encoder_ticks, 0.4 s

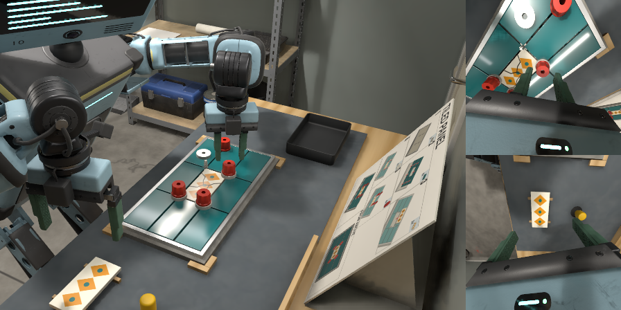R joints 146 62 -84 110 110 -111 126, 441 -325 167, 1 0 -100, 96 27 1, 110. L joints 131 22 -80 93 -81 103 -164, 509 75 93, 0 1 -100, 84 55 0, 43. Torso joints 326. Base. Camera 873 -708 666, -34 76 -55, 90 44 4
3714,2752,1089,3294,3304,790,3483,110,3540,2302,1134,3112,1125,3215,183,43,326,0,0,2048

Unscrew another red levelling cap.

3714,2752,1089,3294,3305,790,3483,110,3506,2308,1116,3132,1093,3186,190,43,326,0,0,2048
